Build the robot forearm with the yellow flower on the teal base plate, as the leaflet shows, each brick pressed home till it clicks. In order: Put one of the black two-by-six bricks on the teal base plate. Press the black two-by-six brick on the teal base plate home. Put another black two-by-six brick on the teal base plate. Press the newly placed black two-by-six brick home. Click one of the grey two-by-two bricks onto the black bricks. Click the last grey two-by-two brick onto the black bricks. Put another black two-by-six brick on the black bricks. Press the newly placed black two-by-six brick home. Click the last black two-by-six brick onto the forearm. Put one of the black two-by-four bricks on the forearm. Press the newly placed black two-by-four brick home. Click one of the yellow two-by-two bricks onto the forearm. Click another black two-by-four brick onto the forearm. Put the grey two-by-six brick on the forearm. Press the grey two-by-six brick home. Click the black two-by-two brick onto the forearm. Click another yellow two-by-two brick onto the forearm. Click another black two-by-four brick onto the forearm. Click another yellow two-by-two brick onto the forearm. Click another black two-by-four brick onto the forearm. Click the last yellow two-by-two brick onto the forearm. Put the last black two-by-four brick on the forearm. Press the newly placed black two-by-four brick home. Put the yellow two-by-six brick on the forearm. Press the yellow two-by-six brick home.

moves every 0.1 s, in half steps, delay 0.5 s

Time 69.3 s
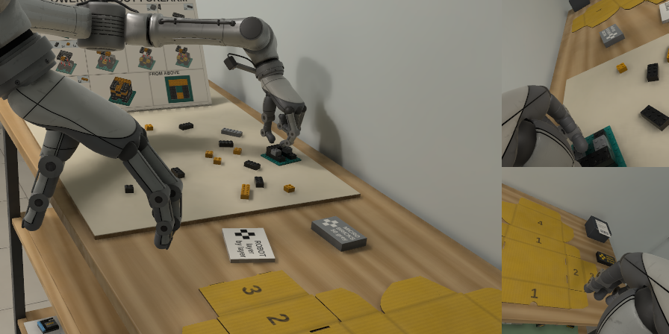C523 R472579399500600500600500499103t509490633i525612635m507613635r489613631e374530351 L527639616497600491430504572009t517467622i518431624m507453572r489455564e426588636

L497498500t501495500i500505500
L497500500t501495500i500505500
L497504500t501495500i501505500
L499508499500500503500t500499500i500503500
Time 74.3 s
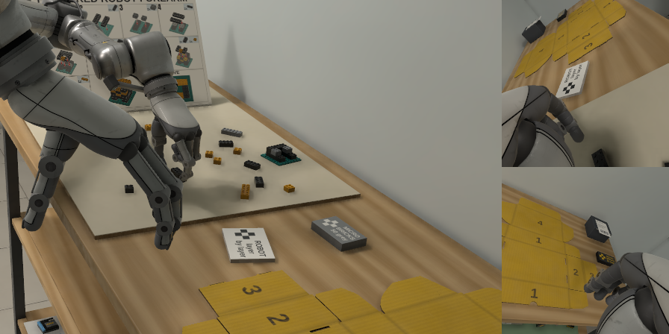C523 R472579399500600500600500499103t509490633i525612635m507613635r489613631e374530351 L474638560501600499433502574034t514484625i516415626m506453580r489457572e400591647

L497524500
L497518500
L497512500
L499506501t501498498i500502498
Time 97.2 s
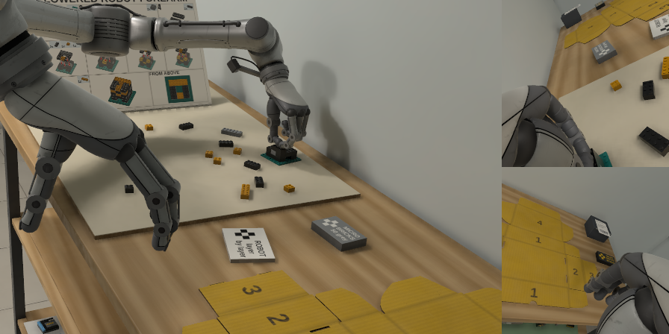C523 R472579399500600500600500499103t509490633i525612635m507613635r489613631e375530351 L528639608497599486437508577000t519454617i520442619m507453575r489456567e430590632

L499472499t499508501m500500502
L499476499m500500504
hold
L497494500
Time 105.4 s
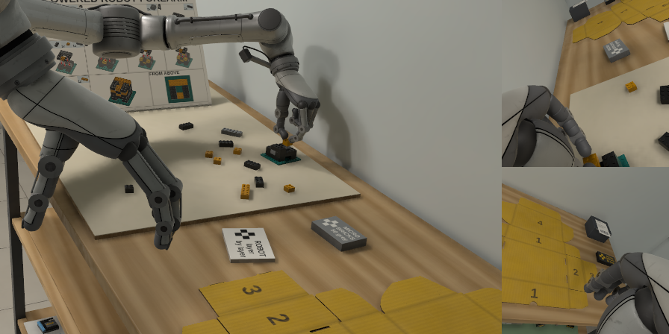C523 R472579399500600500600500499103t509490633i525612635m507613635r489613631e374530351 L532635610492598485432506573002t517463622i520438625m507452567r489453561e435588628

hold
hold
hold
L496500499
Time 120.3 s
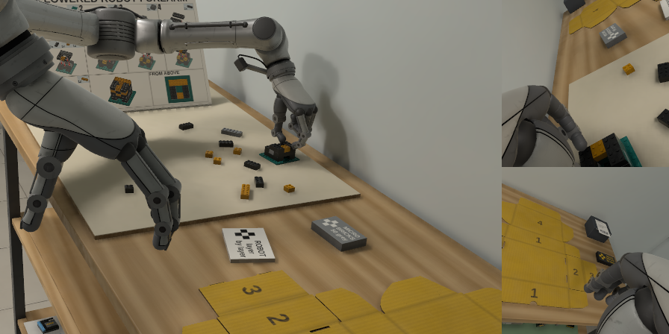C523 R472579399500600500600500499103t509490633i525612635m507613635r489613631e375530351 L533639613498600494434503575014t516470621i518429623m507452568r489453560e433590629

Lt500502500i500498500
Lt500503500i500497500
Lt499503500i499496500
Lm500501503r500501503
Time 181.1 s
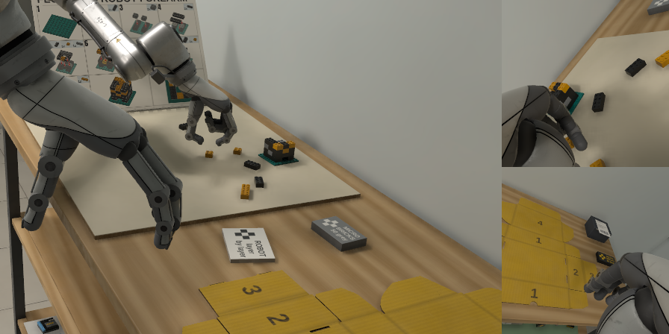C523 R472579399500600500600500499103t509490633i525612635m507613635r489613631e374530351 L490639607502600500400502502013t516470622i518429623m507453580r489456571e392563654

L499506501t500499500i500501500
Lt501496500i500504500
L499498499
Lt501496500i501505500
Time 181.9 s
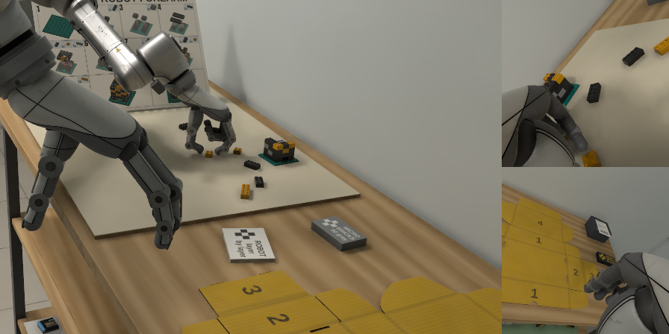C523 R472579399500600500600500499103t509490633i525612635m507613635r489613631e374530351 L490645608502600500400502501011t517469622i518430623m507453580r489456571e392567654

Lt500499500i500501500
Lt500497499i500503498m500500499r500500499
L497498500t500495498i501504497m500500497r500500497
L497486500t501494498i501505497m500500496
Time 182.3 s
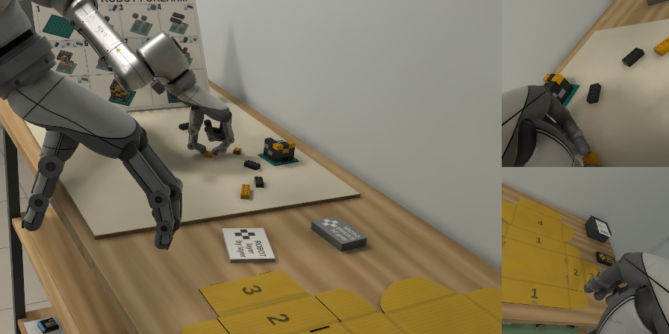C523 R472579399500600500600500499103t509490633i525612635m507613635r489613631e374530351 L490644608502600500400502501002t517463622i519436624m507453580r489456571e392567654

L500468500499502499500i501506498r500500497
L504444501497516500500t501493498m500500497r500500497
L511432503497534500500t501492497i501507497m500500497r500500497
L536440509499548501500t501491497i502508496m500500497r500500497
L560456516497556503500t501491497m500500497r500499497
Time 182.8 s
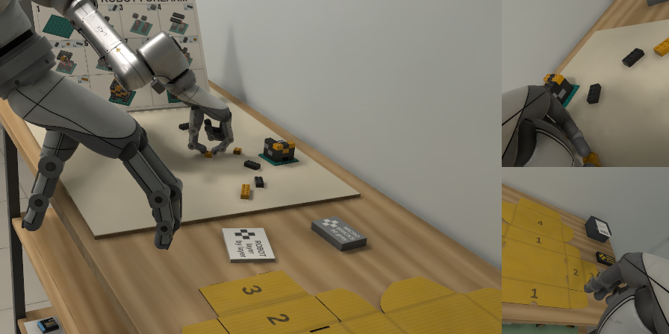C523 R472579399500600500600500499103t509490633i525612635m507613635r489613631e374530351 L490644608502600500400502501002t517463622i519437623m507453578r489456569e392567654

L574476518494560503500
L575490517494562503500t501492497i501509496m500500497r500499497
L578496514496562501500
L578498514496560501500t501492497m500500497r500499498
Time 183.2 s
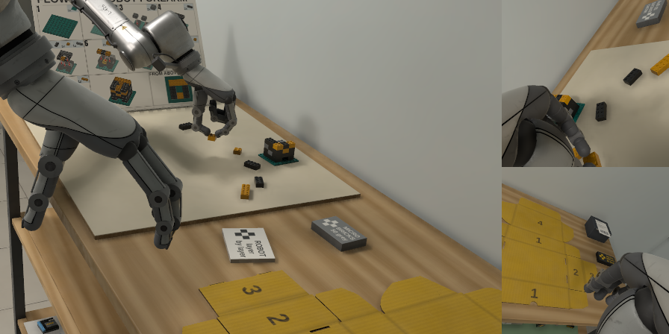C523 R472579399500600500600500499103t509490633i525612635m507613635r489613631e374530351 L492633608502600499402502518001t518462622i519437624m507453574r489456566e391558654

L571504513496548501500
L560510510499534501500
L544512509503518500500t501492497m500498499r500499499
L527512507
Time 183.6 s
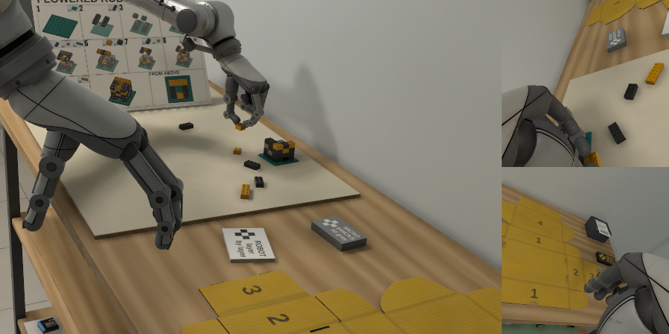C523 R472579399500600500600500499103t509490633i525612635m507613635r489613631e374530351 L508628612498600495419501559001t518462622i520437624m507453571r489455562e404558650

L513506504501500499500
hold
hold
hold
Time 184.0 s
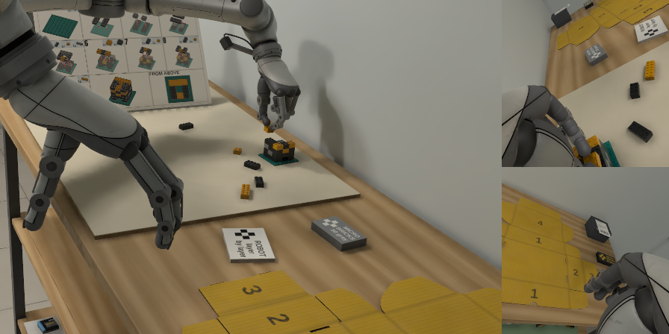C523 R472579399500600500600500499103t509490633i525612635m507613635r489613631e374530351 L523630614495600493442503581001t518462622i520437624m507453569r489454561e425570640

L499502501499490496500e493494507
L500506503497482494500
L497510503497488494500
L497516500
L497516500
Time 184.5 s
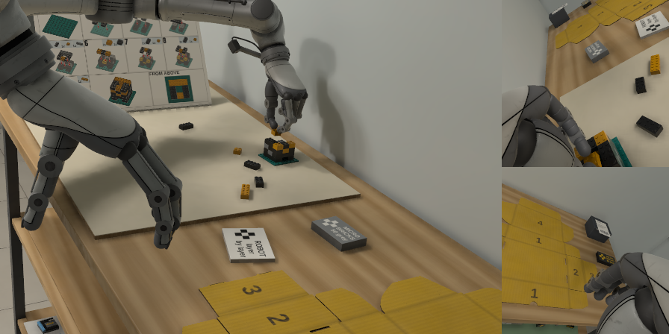C523 R472579399500600500600500499103t509490633i525612635m507613635r489613631e374530351 L526631615495600494443502582002t518462622i520437624m507451568r489453560e430572636

L497512500500498500500
L496504499
L494500497500500500500
hold
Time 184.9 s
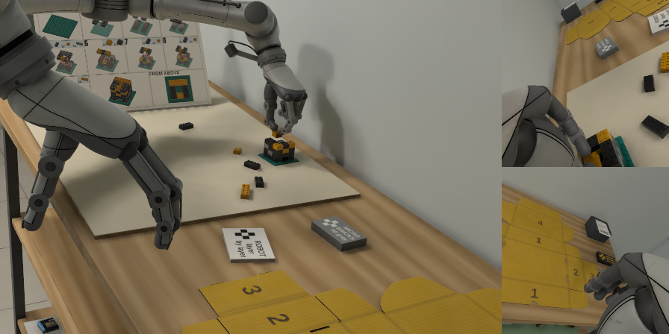C523 R472579399500600500600500499103t509490633i525612635m507613635r489613631e374530351 L527633615498600493437505577002t518462622i520437624m507451568r489453560e427571638

hold
hold
L497500497
hold
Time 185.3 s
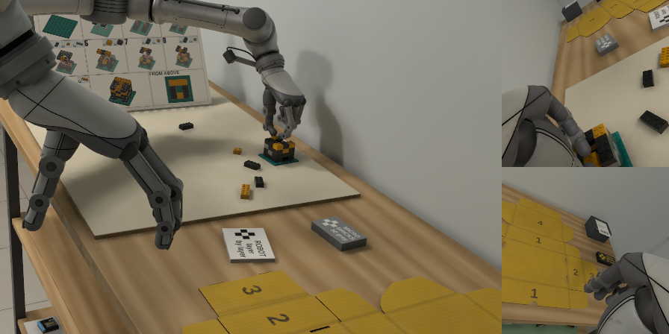C523 R472579399500600500600500499103t509490633i525612635m507613635r489613631e374530351 L526636615499600492436506576002t518462622i520437624m507451568r489453560e427573639

hold
hold
L499500499500502500500
L500500497
L499500499500502500500
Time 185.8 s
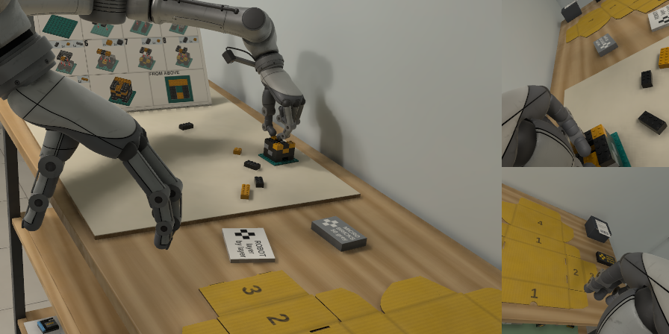C523 R472579399500600500600500499103t509490633i525612635m507613635r489613631e374530351 L526636615499600492436506577002t518462622i519437624m507451568r489453560e426573639

L499500501
L497500500
L497500497
hold
L497500500
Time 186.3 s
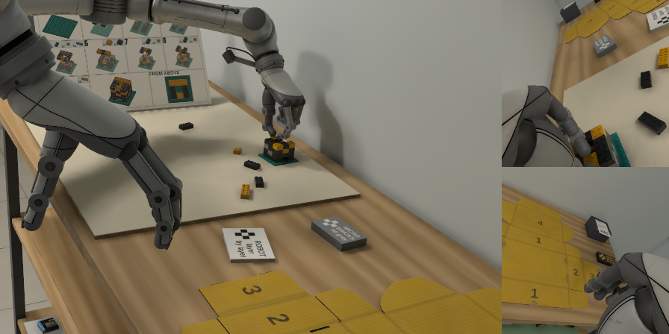C523 R472579399500600500600500499103t509490633i525612635m507613635r489613631e374530351 L526636615499600492437506577002t518462622i520437624m507451568r489453560e427573638

hold
hold
L497508500t502485494i502514492m500501501r500500501
L497516500501500499500t503477490i504522487
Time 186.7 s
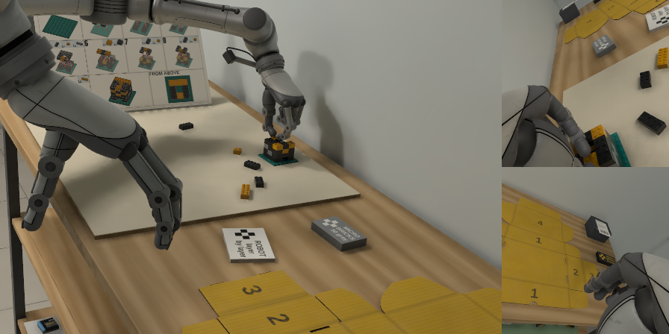C523 R472579399500600500600500499103t509490633i525612635m507613635r489613631e374530351 L526636615499600492437506578002t518462622i519437624m507451568r489453560e427573638

L497522500504500496500t504474488i505524484
L497526500506500494500t504474488m500500499
L499528501497500506500t503473488i505525484r500500499
L500528503490500516500t503473489m500499499
L499526501496500507500t503473489
L497524500507500493500t503473489
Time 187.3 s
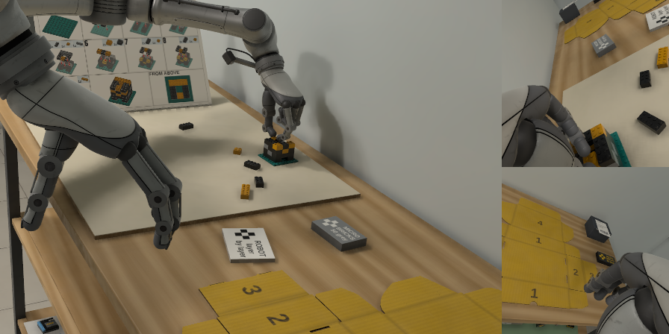C523 R472579399500600500600500499103t509490633i525612635m507613635r489613631e374530351 L526636615500600492437506577002t518463622i519437624m507452569r489453561e427573638

L496518501506500494500t503473489
L497510503499500501500t503473489
L499504501497500506500t503473489
L499498501500498503500t502480492i503519489
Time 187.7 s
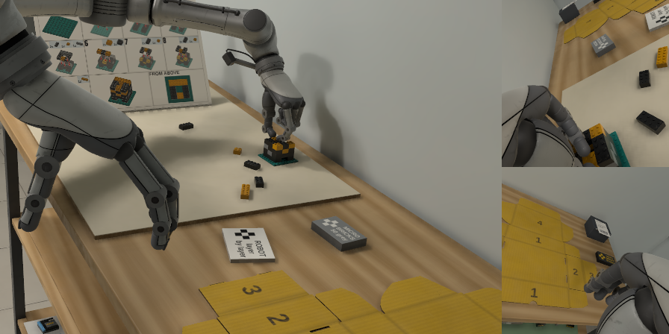C523 R472579399500600500600500499103t509490633i525612635m507613635r489613631e375530351 L526637614498600491437506577002t518463621i519437623m507452568r489453561e429574637

L497498500500498500500t501493498i501507497
Lt500501499i500500499
Lt500502499
Li500499500
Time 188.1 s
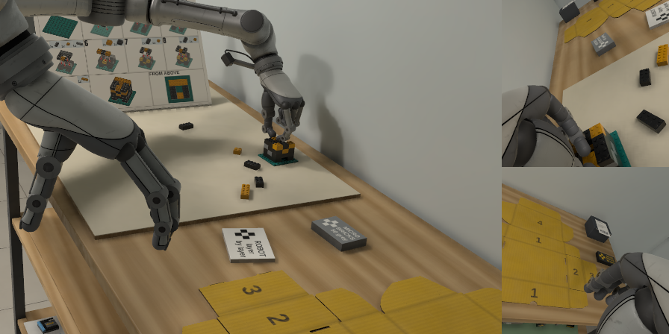C523 R472579399500600500600500499103t509490633i525612635m507613635r489613631e374530351 L526637614501600493437506577003t518463621i520437623m507451568r489453560e427574638

Lt500502500i500498500
Lt499504500i499496500
Lt499503500i499496500
Li499496500m500501504r500502504
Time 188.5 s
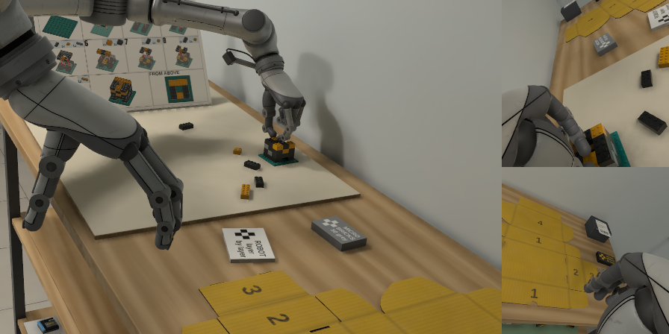C523 R472579399500600500600500499103t509490633i525612635m507613635r489613631e374530351 L526636614499600492436506577002t518463622i520437624m507451568r489453560e427573639

Lt500501501m500501506r500503507
L499496501m500500506r500503507
L499488501m500500506r500501506
L499476499m500501505
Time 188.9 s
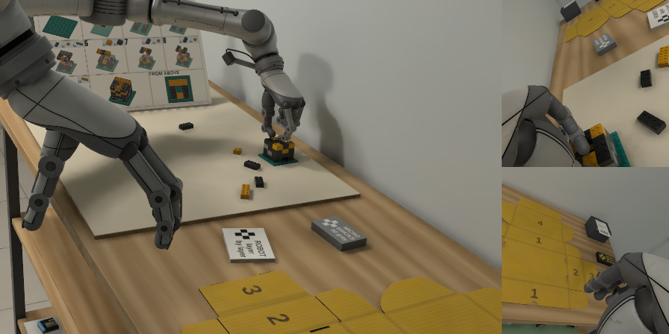C523 R472579399500600500600500499103t509490633i525612635m507613635r489613631e374530351 L526637615499600492436505577007t517466621i519434623m507451568r489453560e426574639

L499466499m500501505r500500503
L497464500i499500500
L497476500
Lr500500501
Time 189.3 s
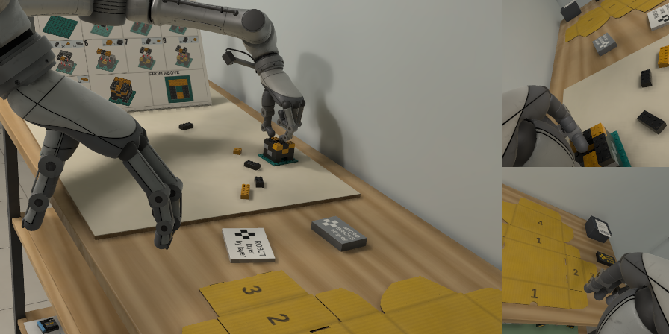C523 R472579399500600500600500499103t509490633i525612635m507613635r489613631e374530351 L526636615499600492436505577010t517468622i519431623m507452573r489456566e426573639

L499498499m500500501
hold
L497498497t500502500i500498500
L493494482500498500500e499490501
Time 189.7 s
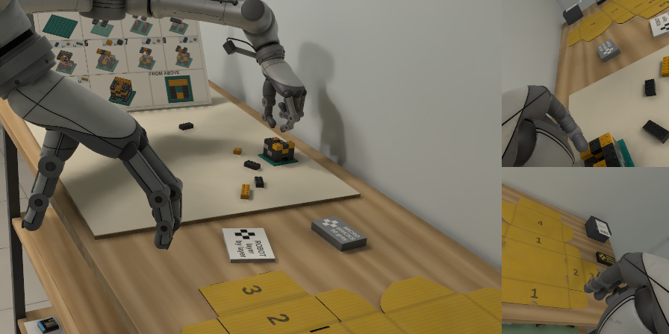C523 R472579399500600500600500499103t509490633i525612635m507613635r489613631e374530351 L526630615500600492436505577009t517468622i518431623m507453579r489457571e426571639

L489492465500492500500i500498500
L485492444503476500500t500501500
L480496431503458500500
L479498427504446499500
L479502427503442500500e479502510
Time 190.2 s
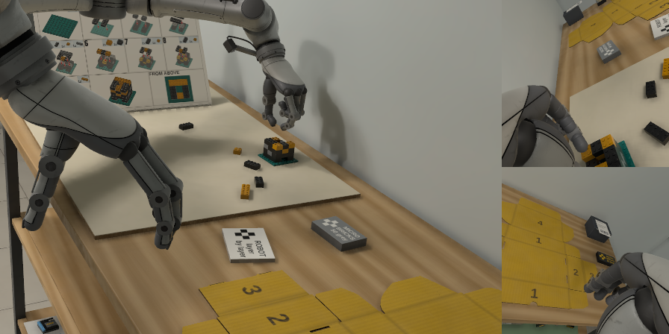C523 R472579399500600500600500499103t509490633i525612635m507613635r489613631e374530351 L526630614499600492436506577010t517468622i518431623m507453580r489457571e426570639

L479504427501440499500e496532501
L482506430503436500500e507550493
L485508430504436499500
L483514428504440499500
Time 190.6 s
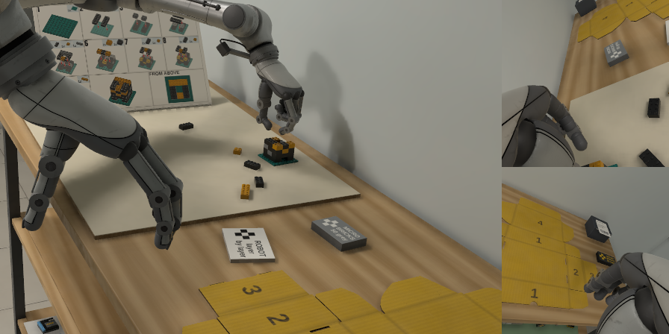C523 R472579399500600500600500499103t509490633i525612635m507613635r489613631e374529351 L524629604500600494423504564013t516470622i518429623m507453580r489457571e421565643

L486524439503452500500
L489532456501466501500
L492534476500482500500
L496528490
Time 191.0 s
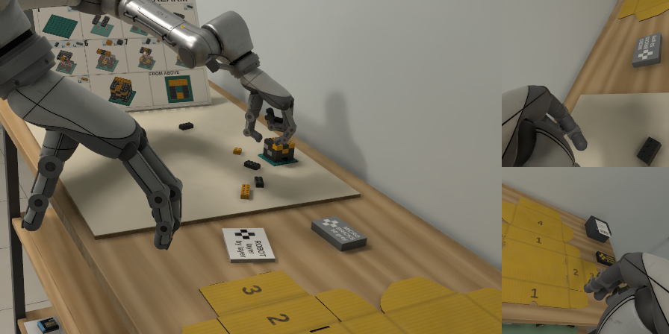C523 R472579399500600500600500499103t509490633i525612635m507613635r489613631e374530351 L520629588501600497403502524013t516470622i518429623m507453580r489457571e419569644

L496516499
L499506501501500501500
L499500501
L499498501500500500500
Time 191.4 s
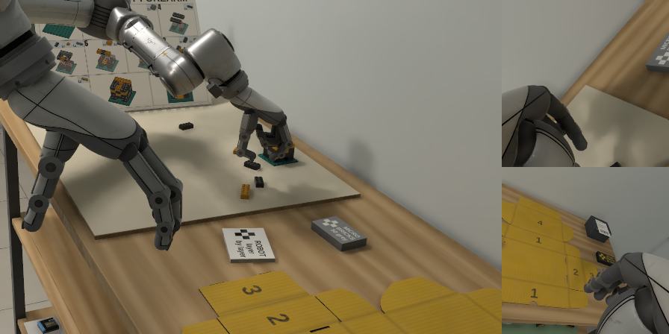C523 R472579399500600500600500499103t509490633i525612635m507613635r489613631e374530351 L517634576502600500401502489013t516470622i518429623m507453580r489457571e427581637

L499498501
L499510499
L500522497
L499524499
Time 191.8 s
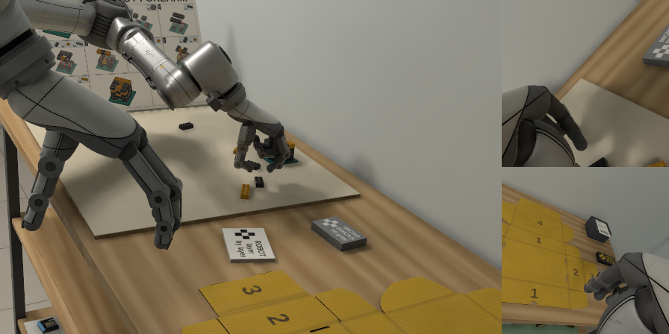C523 R472579399500600500600500499103t509490633i525612635m507613635r489613631e374530351 L517639574502600500401502486013t516470622i518429623m507453580r489457571e428584636

L497518500
L499512501
L499506501t500499500i500501500
Lt501496500i500504500
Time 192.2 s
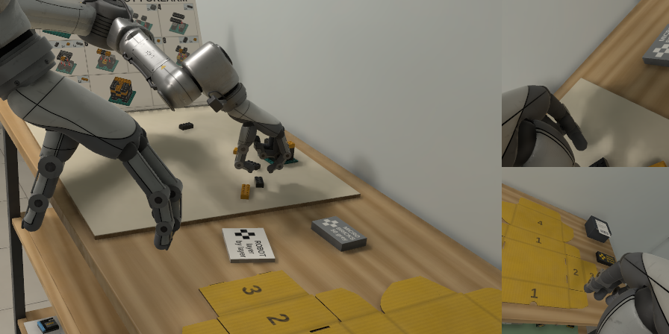C523 R472579399500600500600500499103t509490633i525612635m507613635r489613631e374530351 L517639574502600500401502486013t516470622i518429623m507453580r489457571e428585635

hold
Lt501495500i501505500
Lt501496500i501505500
Lt501496500
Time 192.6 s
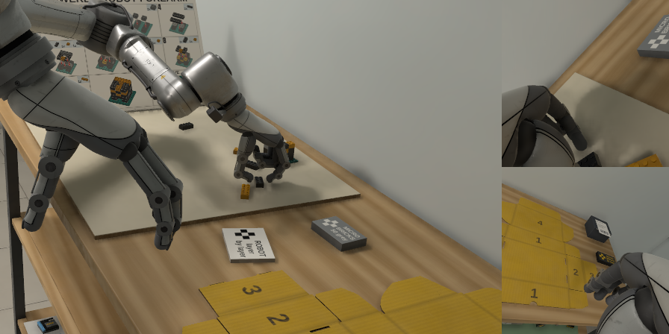C523 R472579399500600500600500499103t509490633i525612635m507613635r489613631e374530351 L517644574502600500401502486013t516470622i518429623m507453580r489457571e428588635

Lt501496500i500505500
Lt501496500i500505500
Lt500499500i500501500
Lt500496499i500503498m500500499r500500499
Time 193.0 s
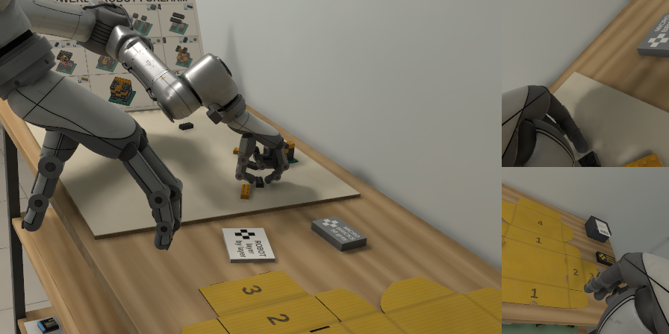C523 R472579399500600500600500499103t509490633i525612635m507613635r489613631e374530351 L517644574502600500401502486007t517466622i518433623m507453580r489457571e427588635

Lt500495498i501504497m500500497r500500497
L499488501t501494498i501506498m500500496
L499472501500498500500t501493498i501506498r500500497
L499450504499494499500t501492497i501507497m500500497r500500497e507468504
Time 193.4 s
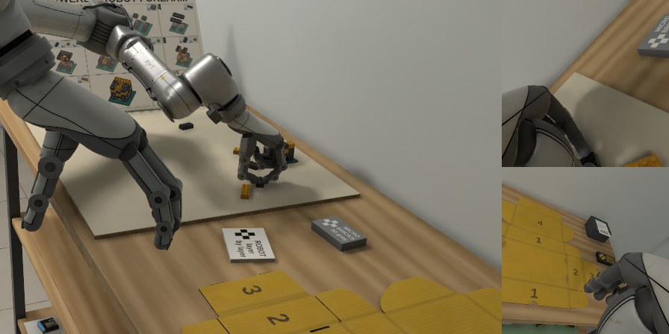C523 R472579399500600500600500499103t509490633i525612635m507613635r489613631e374530351 L517644574502600500401502486001t517463623i519437624m507453580r489457571e428588635

L502436513499488499500t501491497i502508496m500500497r500500497
L514438544497478500500t501491497i502509496m500500497r500500497
L524452579494470500500t501491497m500500497r500499497
L532472600496464499500t501491497m500500497r500499497
L533490607496462499500
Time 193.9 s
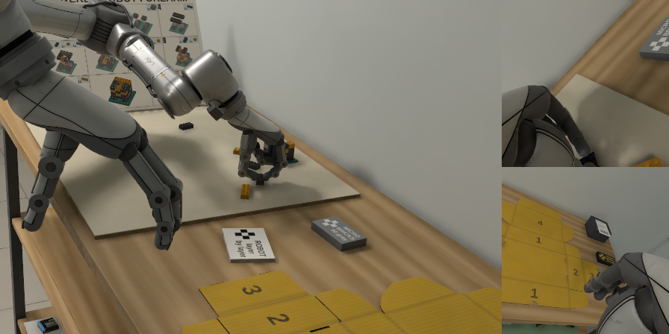C523 R472579399500600500600500499103t509490633i525612635m507613635r489613631e374530351 L517641574502600500401502485001t518462623i519437624m507453577r489457568e428587635

L532500600497468497500t501491497m500500497r500499498
L527502590497474497500e496492504
L520506572499482499500
L515510556500488497500t501491497m500499498r500499498
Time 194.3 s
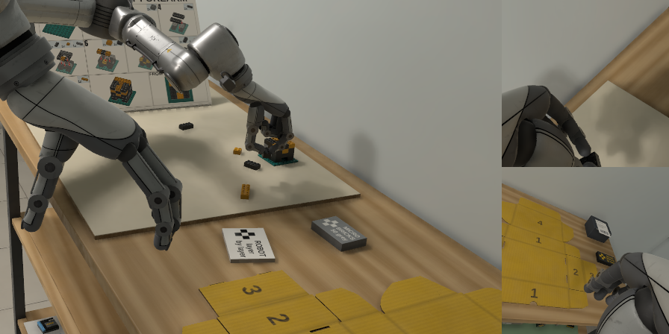C523 R472579399500600500600500499103t509490633i525612635m507613635r489613631e374530351 L519631580502600499404502473001t518462623i520437624m507453573r489457565e427579637

L512512539
L508512527
L503508514
hold
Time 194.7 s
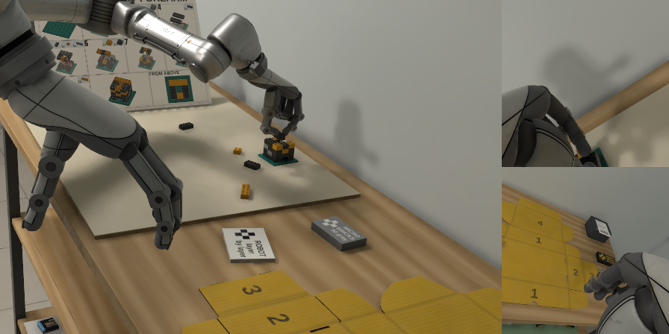C523 R472579399500600500600500499103t509490633i525612635m507613635r489613631e374530351 L527629604504600495414501448001t518462623i520437624m507453570r489455562e425577639

hold
hold
L499500499503490497500
L497504497504484496500
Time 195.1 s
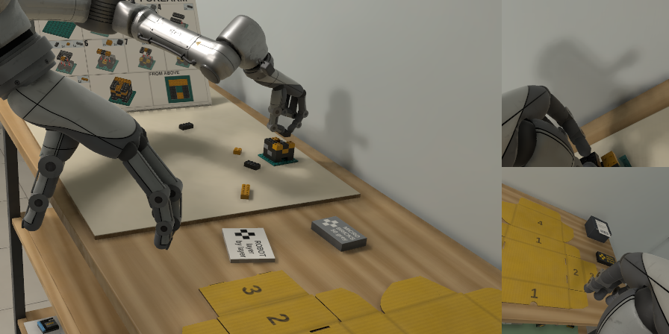C523 R472579399500600500600500499103t509490633i525612635m507613635r489613631e374530351 L530631613505600495417502444001t518462623i520437624m507452568r489454560e424578640

L497510497503488497500
L499512499
L499512499
L497510500
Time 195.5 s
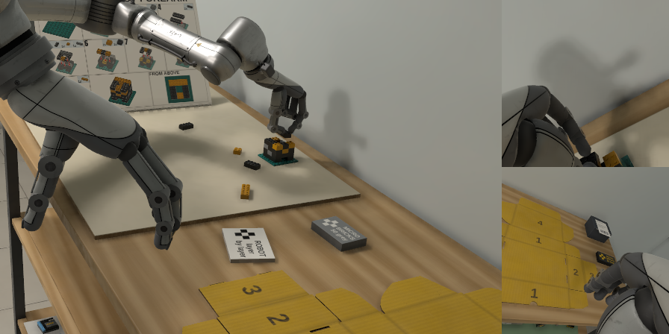C523 R472579399500600500600500499103t509490633i525612635m507613635r489613631e374530351 L530632614506600496418502443001t518462623i520437624m507452568r489454560e424578640

L497506497
L497500494
hold
hold
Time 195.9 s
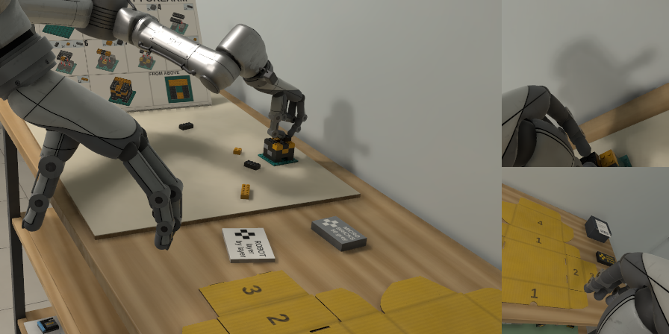C523 R472579399500600500600500499103t509490633i525612635m507613635r489613631e374530351 L530634614508600498422505437001t518462623i520437624m507452568r489454560e425580638

L497498500
hold
hold
L497506500t502489496i501512494m500500501r500500501
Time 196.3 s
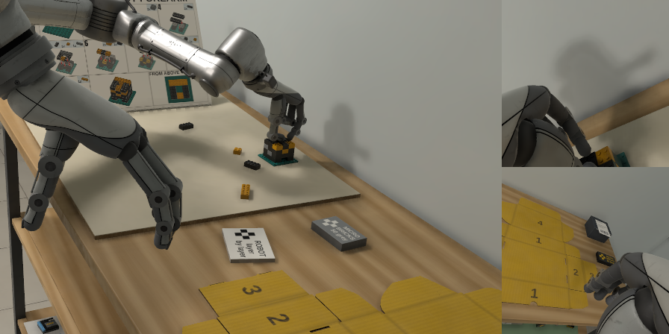C523 R472579399500600500600500499103t509490633i525612635m507613635r489613631e374530351 L530636613508600498422505438001t518462623i520437624m507452568r489454560e425581638

L497512500t503481492i503519489m500500502r500500502
L497512500t504474487i505525483m500500501r500500501
Lt504473487
L499508501499498501500t504473487m500500499
L499502501499496501500t503479491i504520488
L497502500500496500500t501493498i501507497
Lt500501500i500499500m500500501
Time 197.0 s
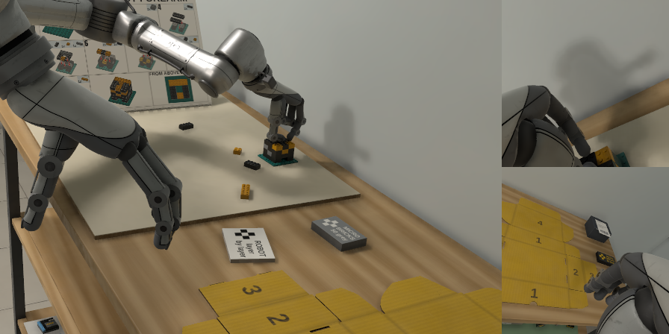C523 R472579399500600500600500499103t509490633i525612635m507613635r489613631e374530351 L530636613508600498422505438001t518462623i519437624m507452568r489454561e425582638

hold
Li500498500
Lt500502500
Lt499504500i499496500
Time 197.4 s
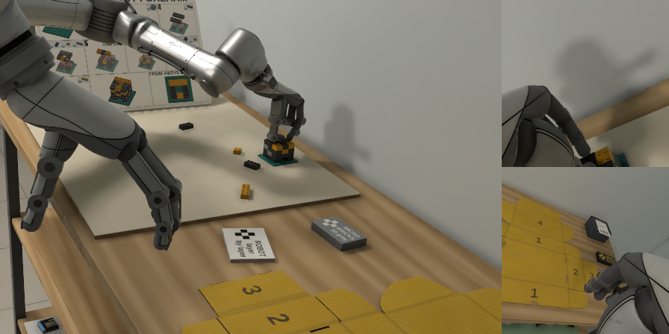C523 R472579399500600500600500499103t509490633i525612635m507613635r489613631e374530351 L530636613508600498423505437002t518462623i519437624m507452568r489454561e425582638

Lt499507500i499494500m500501503r500501503
Lt499508500i499496499m500501506r500501506
Lt499507500m499500507r500502507
L497498500m499500507r500501506
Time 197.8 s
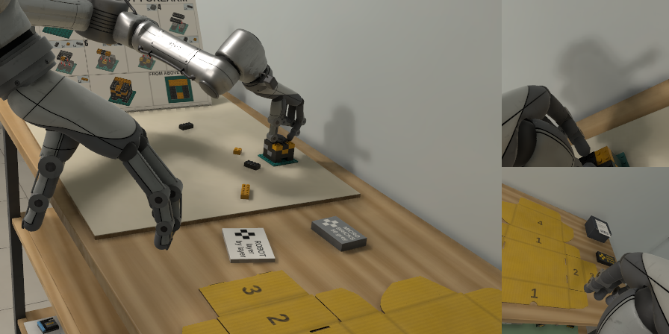C523 R472579399500600500600500499103t509490633i525612635m507613635r489613631e374530351 L530636613508600498423505436003t517462622i519436624m507452569r489454561e425582638

L497492500r500501504
L499484501t500501501m500500503r500500503
L499482501t500498500i500501500m500500502
L499488501500502500500t500499500r500500501
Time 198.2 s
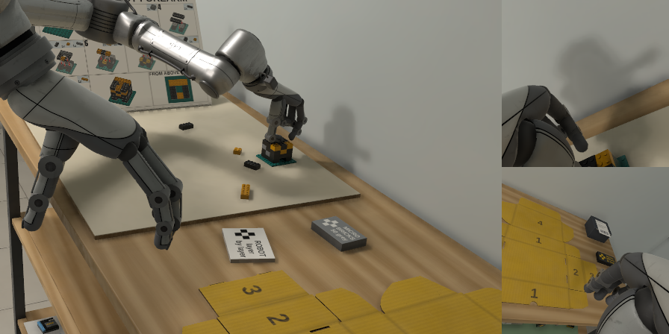C523 R472579399500600500600500499103t509490633i525612635m507613635r489613631e374530351 L530636613508600498423505436010t517468622i518430624m507453573r489455565e425582638

L493492507497512500500t501496500i501504500
L490496513496520499500t501495500i501505500
L492498511496514499500
Lt501495500i500505500
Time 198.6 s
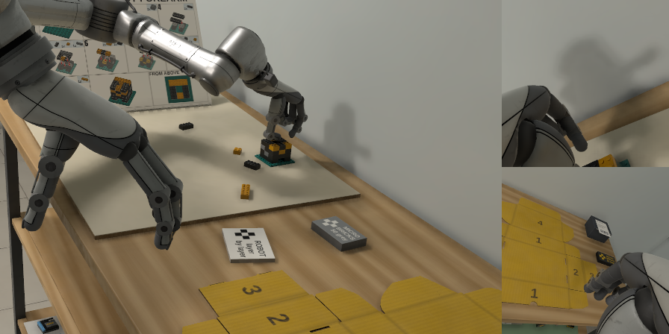C523 R472579399500600500600500499103t509490633i525612635m507613635r489613631e374530351 L530634613508600498423505436013t516471622i518430623m507453579r489456571e425582638

Lt501495500i500505500
L499500499
L499504499t501495500i501505500
L497508500t501495500i501505500
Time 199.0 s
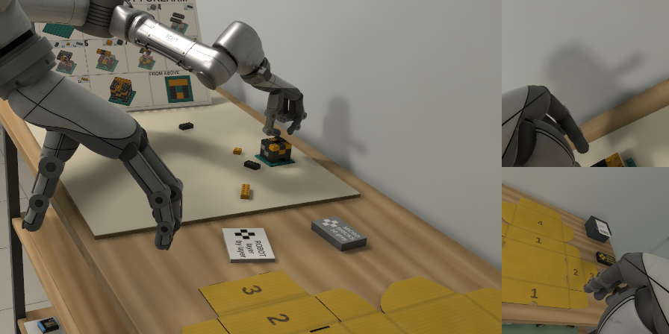C523 R472579399500600500600500499103t509490633i525612635m507613635r489613631e374530351 L529633615508600496418504443007t517467622i519434624m507453580r489456571e423580640

L499514501496502501500i501505500
L499520501493502502500t501495500i500504500
L497524503490500502500t500498500i500502499e497506500
L497530503492498503500t501491497i502510494m500500498r500500498e503506497
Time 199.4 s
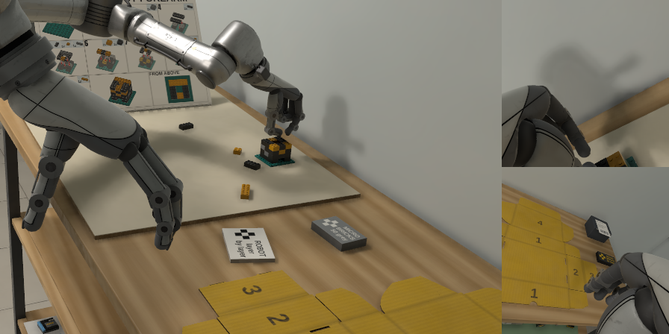C523 R472579399500600500600500499103t509490633i525612635m507613635r489613631e374530351 L529634615508600495417504444000t518461622i519438624m507453580r489456571e422579641

L501530501503500508500t502484493i504518488m500500496r500500497
L503528500516500512500t502478490i505523483r500500497
L499526499520500502500t502479491i504523484m500500497r500500497
L496526499515500487500t502479492m500500497r500500497
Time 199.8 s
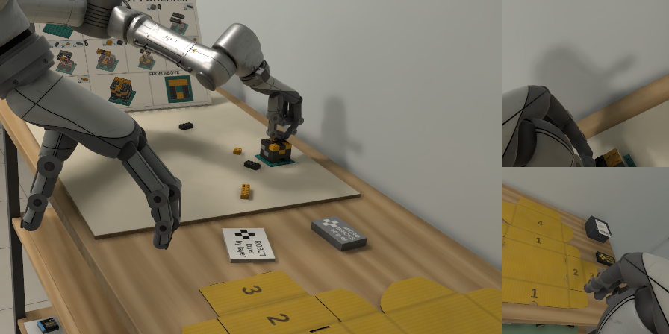C523 R472579399500600500600500499103t509490633i525612635m507613635r489613631e374530351 L529635615507599492417502444000t519456621i520443624m507453580r489456571e421580641

L493526502500500483500t502479492m500500497r500500497
L493526504487500488500t502478492m500500497r500500497
L496518504489500500500t502479491m500500497r500499497
L499508501497500511500t502479491i505522485
